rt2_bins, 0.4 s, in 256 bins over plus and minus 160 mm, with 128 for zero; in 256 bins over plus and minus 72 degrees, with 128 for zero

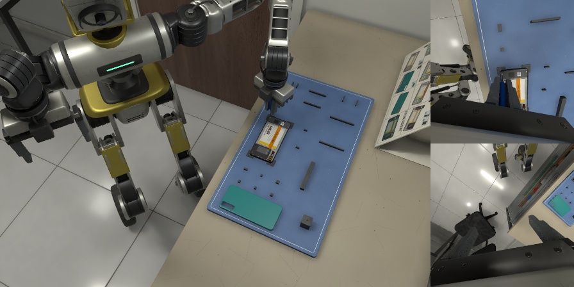R 359 -183 381, 0 0 -100, 0 100 0, 110. L 250 385 69, 0 0 -100, 94 35 0, 12. Base. Camera 910 -45 1059, -52 19 -83, 40 92 -4

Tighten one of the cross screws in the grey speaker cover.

0 128 128 128 128 128 128 0 127 129 126 128 128 136 233 128 128 128
